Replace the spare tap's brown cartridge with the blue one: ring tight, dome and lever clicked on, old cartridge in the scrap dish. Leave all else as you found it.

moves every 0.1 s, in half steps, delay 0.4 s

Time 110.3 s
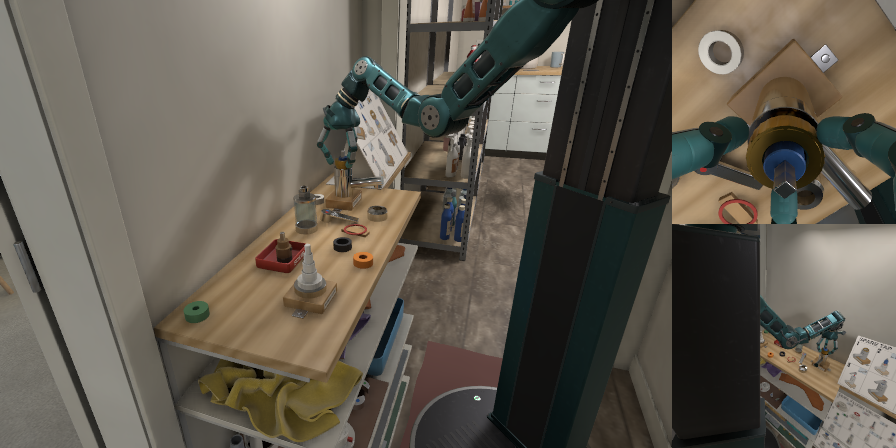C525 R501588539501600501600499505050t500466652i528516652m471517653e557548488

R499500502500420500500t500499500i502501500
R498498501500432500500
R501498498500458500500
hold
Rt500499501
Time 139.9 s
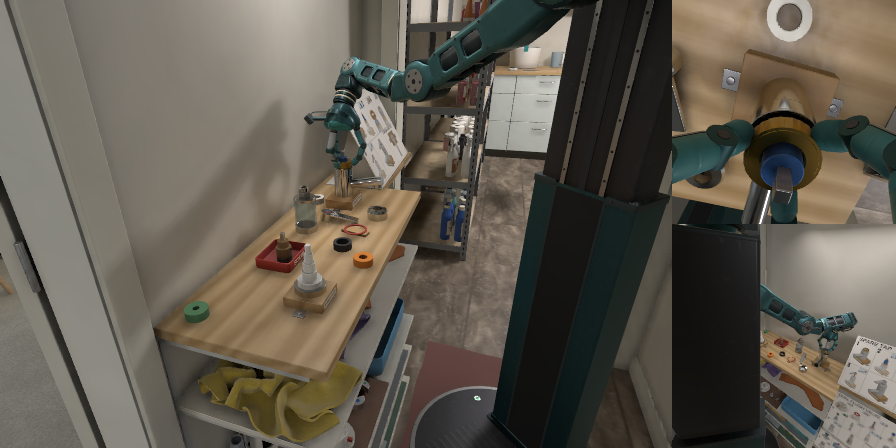C525 R501589539501600500557500582042t500470652i525514652m475515651e551534499

R498498499500590500500
R498498499502590499500
R498498499502590499500
R498498501502582499500
R498498501500550500500
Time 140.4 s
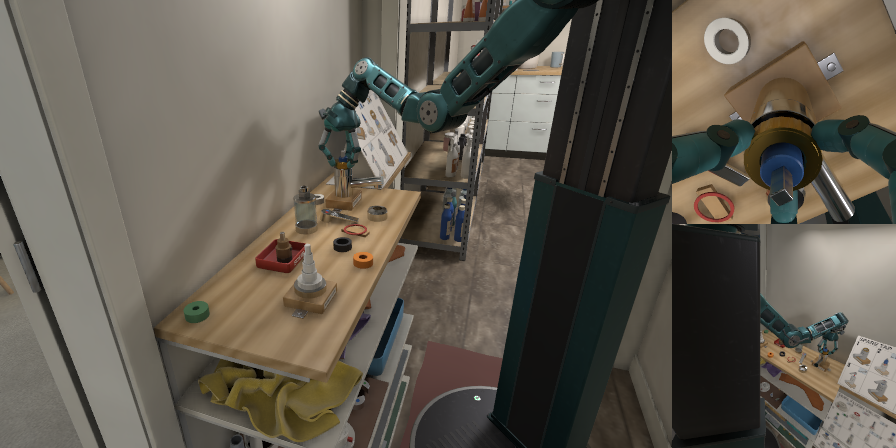C525 R501589539500600500600500505042t500470652i525514652m475515651e557548489

R498498501500518500500
hold
hold
Rt500520492i475485487m524485488
Rt500506498i492495497m507495497
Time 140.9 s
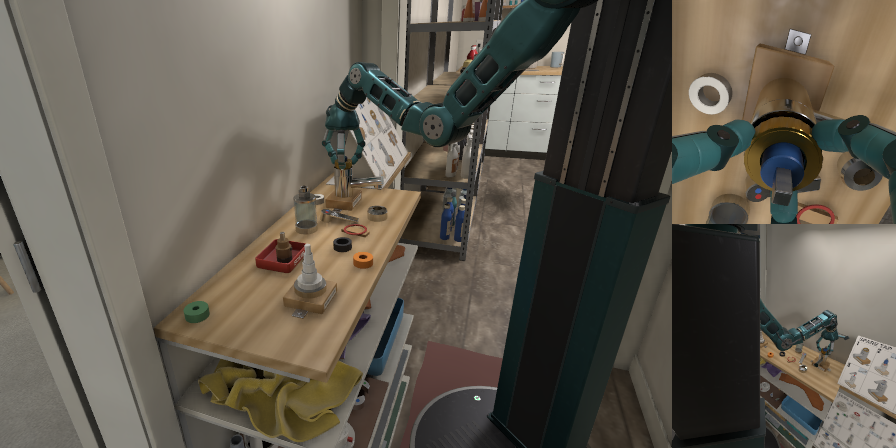C525 R501589539500600500579500439042t500470652i525514652m475515651e557552481

R498498501500498500500t500499500i501500500m499500500
R498498501500492500500t500499500
R498498501499466498500t500498500i501501500m499501500
R500500500499438498500t500498500m499501500
R500500500500424500500
R502500499500420500500
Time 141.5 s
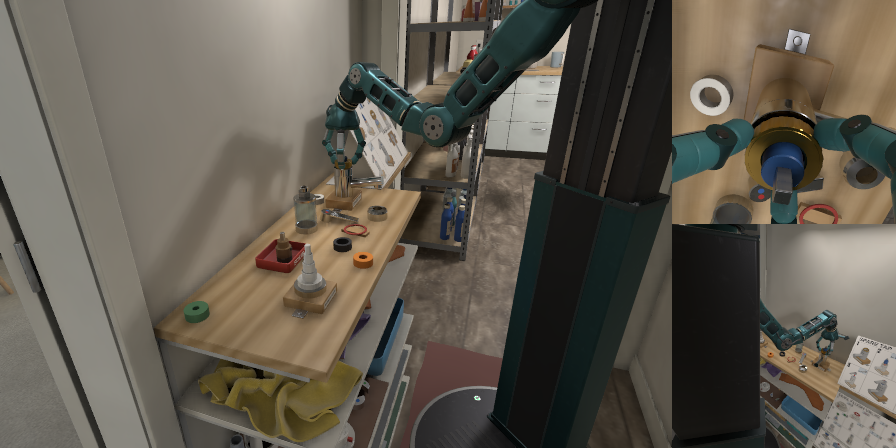C525 R501589539499600500579501439044t500469652i526515652m474515652e557553481

R502500499500420500500
R500500500500426500500
R500500500498452501500
hold
R500500500
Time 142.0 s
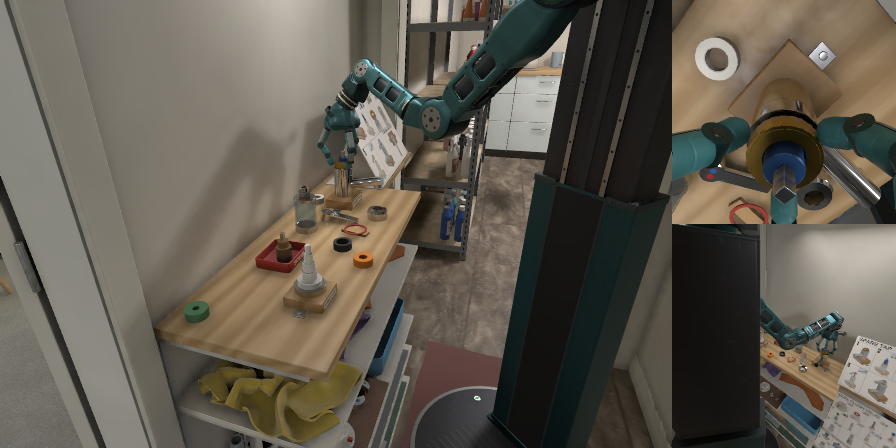C525 R501589539500600501600500494049t500467652i528516652m472516652e557550486

hold
Rt500502500i498499500m501499500
Rt500504500i496498500m503498500
hold
Rt500504500i501500500m499500500
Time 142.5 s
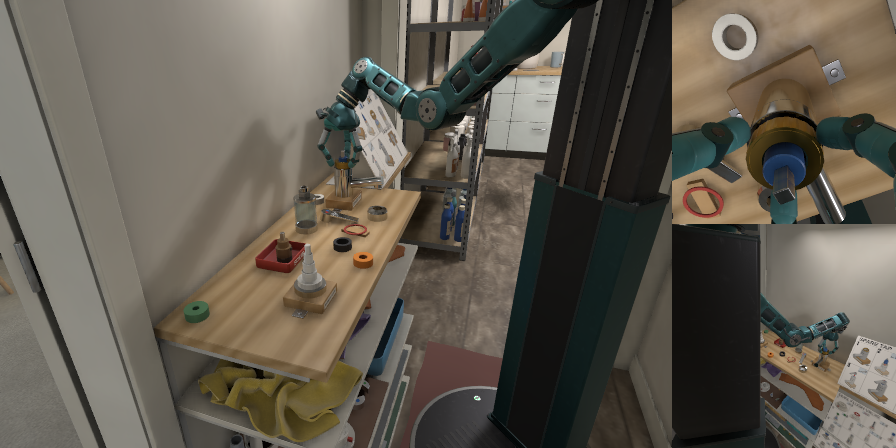C525 R501589539500600500597500523049t500467652i528516652m471517652e556545491

Rt500504499i493496498m507496498
Rt500515494i479488490m521488491
Rt500525488i466481480m533481481
Rt500527487i465480478m534480479
R500500500500504500500
R502498499500528500500
R502498499500556500500
R502500499500570500500
R502500499500572500500
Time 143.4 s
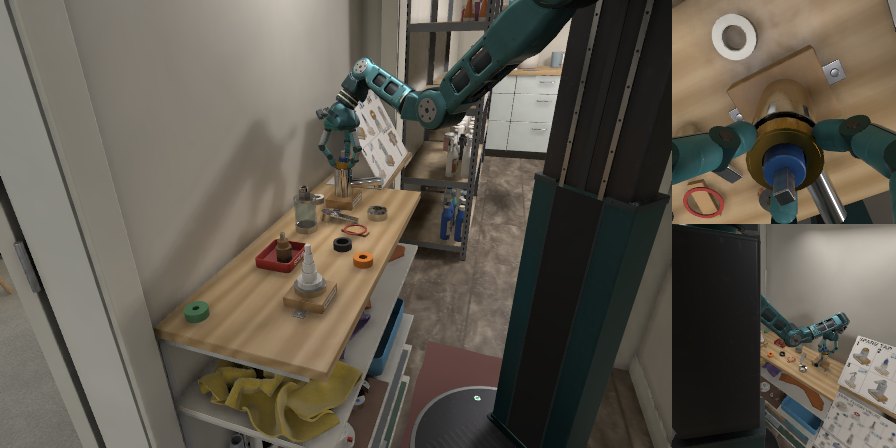C525 R501589539500600500597500522042t500472651i525515652m474515652e556545491

R502500499500574500500
R501498498500570500500
R500498500502546499500
hold
R496498499500508500500t500528487i468482480m533481480
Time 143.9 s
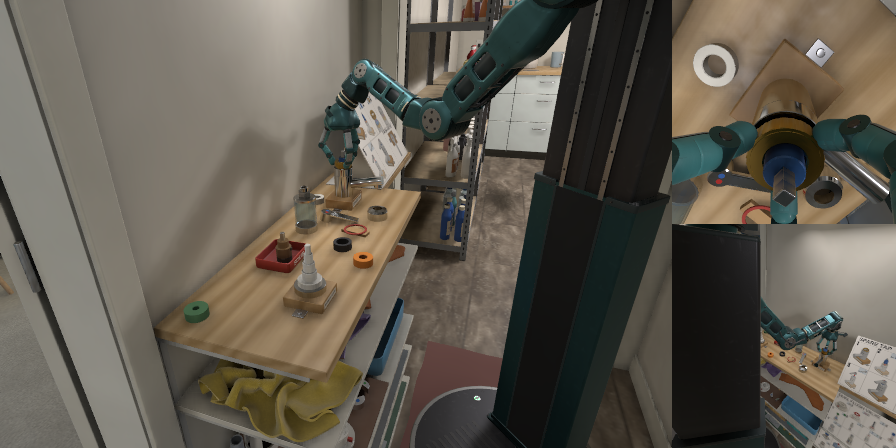C525 R501589539500600499596500472042t500472651i526515652m475515651e558550486

hold
hold
Rt500521491i474485487m526485487
Rt500507498i491495497m510494497
R498498499500502500500t500499500i500500501m500500501
Rt500498500i501500500m499500500
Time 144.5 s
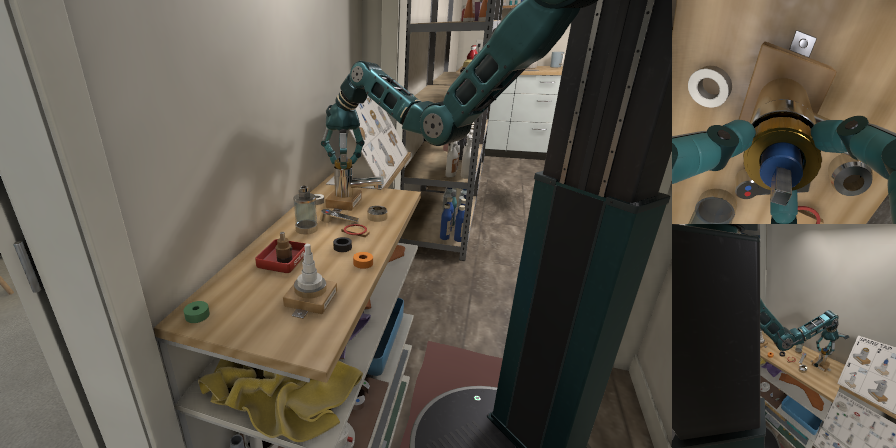C525 R501589539500600500586500449042t500471652i524514652m474515651e557552482

R499498498t500498500i501500499m499501499
R499494498500500500500t500498500i501500499m499501499
R500482500t500495500i505503499m496503499
R500466500t500490500i510506499m492505500
R502450499i510506500m493504501
R505440495i506503501m495503501
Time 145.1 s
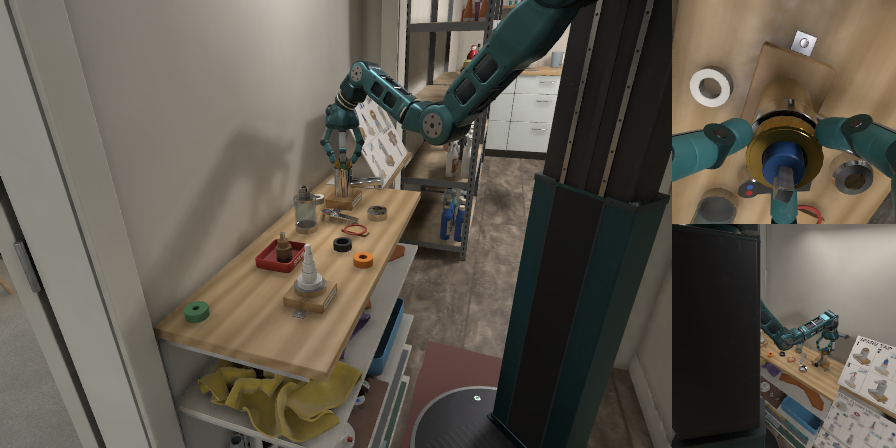C525 R501589539500600500586500449047t500468652i528516653m472516652e557552482

R519434478500502500500
R535440457
R552472435499504498500
R560508427499504498500
R558540427
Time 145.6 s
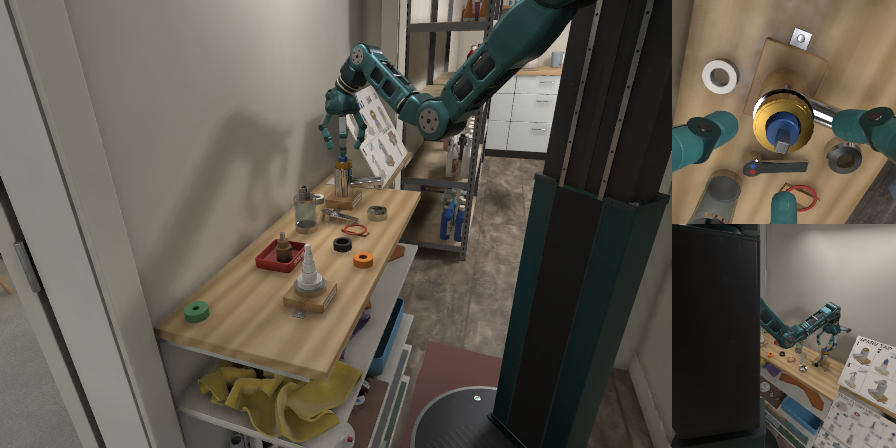C525 R502577538500600500586500449067t500458652i537522652m464521652e555550484

R552560435498502499500
R543578448
R536588459499502498500
R526592468
R519592478500502500500
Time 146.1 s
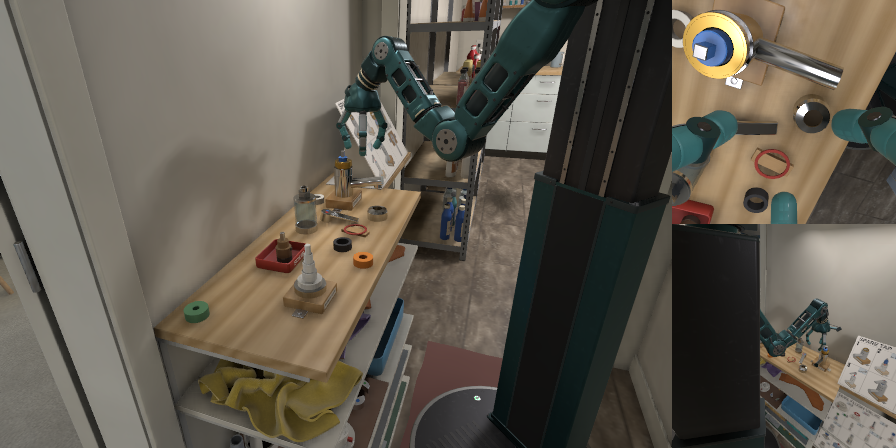C525 R515576521499600501585501447068t500458652i537521653m464521653e563559475

R511586487
R507570494
R501540498
R500514500
hold
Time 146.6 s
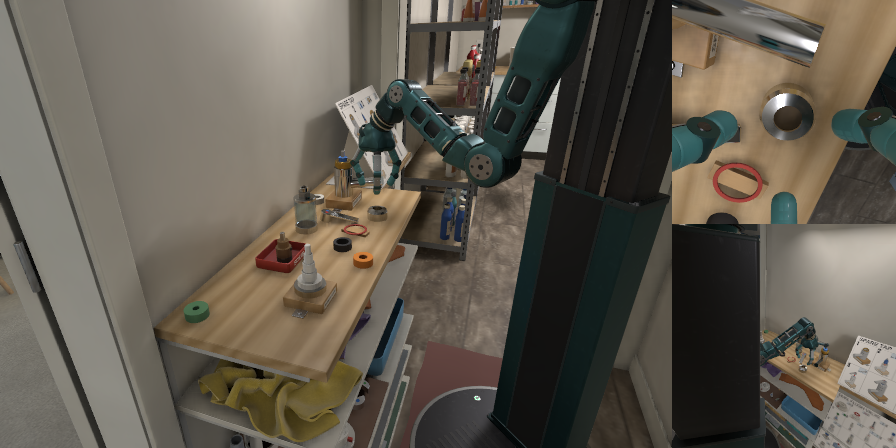C525 R523600512500600500584500445068t500458652i537521653m464521653e577568458

hold
R500514500i499499500m501500500
R500530500t500504500i494496499m506497499
R502536499t500501501i498499500m501500500
R500534500t500505499i493496498m507496498
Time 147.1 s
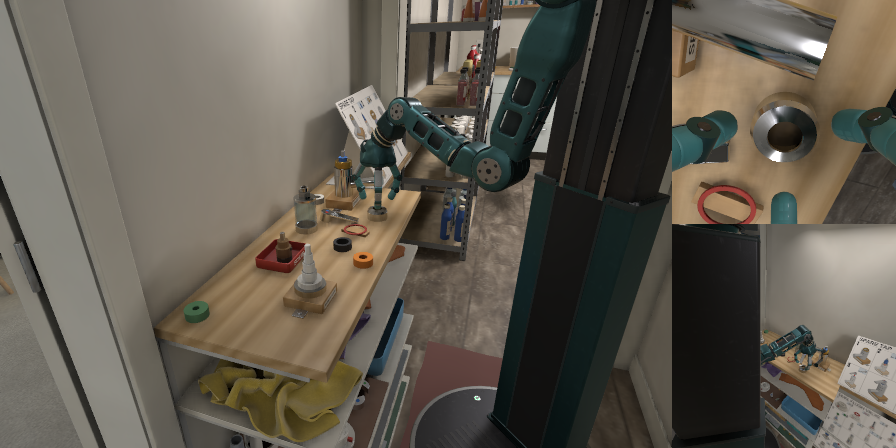C525 R523607512500600500584500445068t500458652i537521653m464521653e580569455

R500530500t500499500i502501500m498501500
R499524498t500499500
R501514498m496502501
R500506500
hold
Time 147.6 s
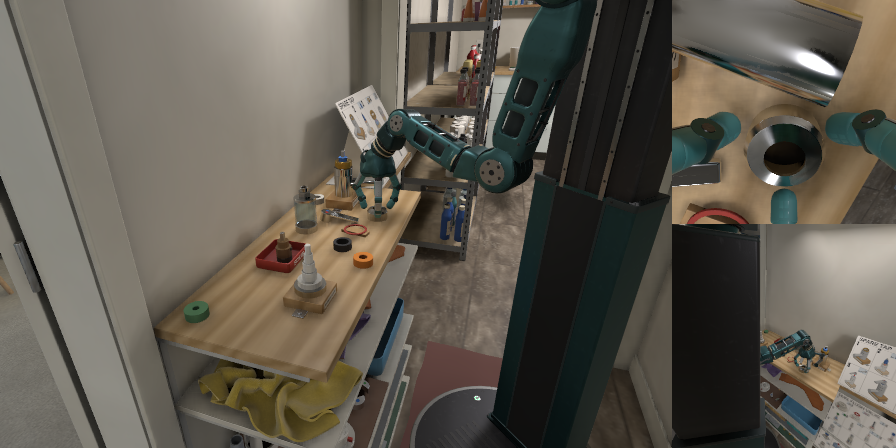C525 R523614512500600500584500445061t500460652i533519652m467519652e581569454

hold
Rt500503500i498499500m502499500
Rt500505500i496498500m504498500
hold
Rt500505500i496498500m504498500
Rt500505500i496498500m504498500
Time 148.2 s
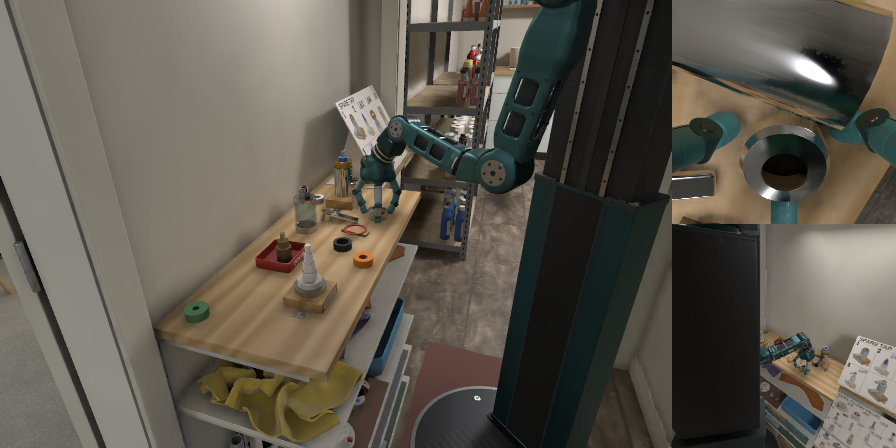C525 R523617512500600500584500445064t500460652i535520652m465520652e582570453

Rt500505500i496498500m504498500
Rt500499500i496498500m504498500
Rt500509497i488493496m512493496
Rt500519492i476486489m524486489
Rt500528487i467481481m533481481
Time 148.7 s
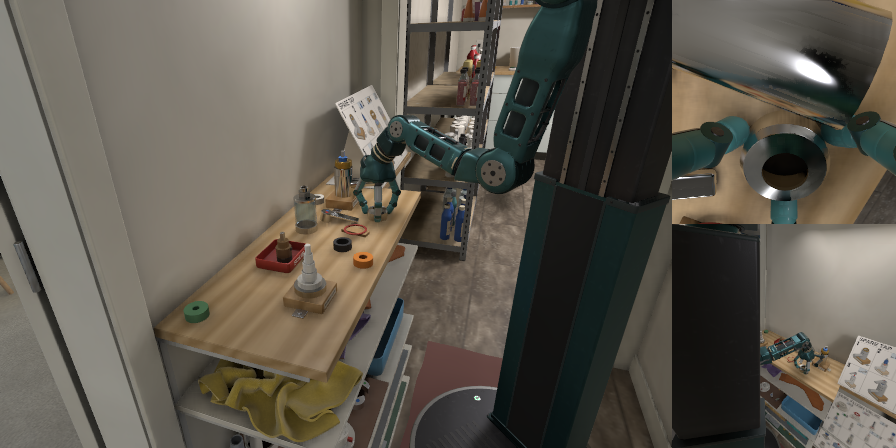C525 R523617512500600500584500445052t500467653i530517652m470517653e582570453

R500496500t500527489
R500480500t500525489
R500460500
R500440500
R501424502
R502408506500498500500
R503398510
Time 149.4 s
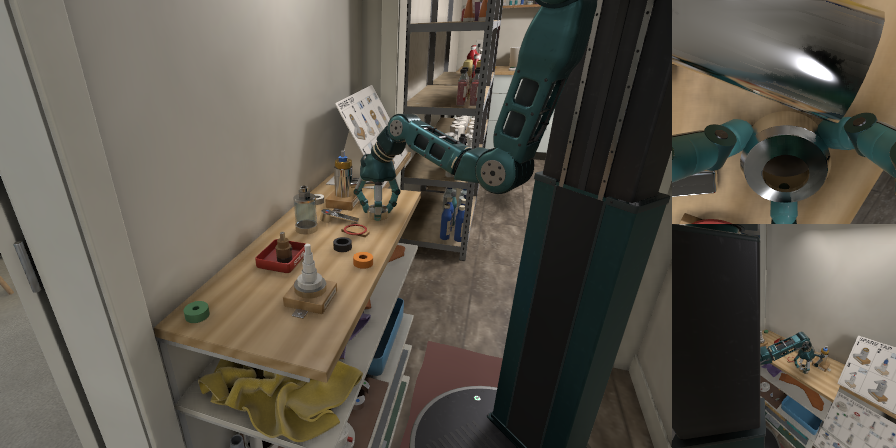C525 R523616512500600500584500445048t500469651i528516652m472516652e581569453

R502394516498496499500
R499396525498494499500
R485408544499492498500
R471424558499490498500
R449450569499490498500
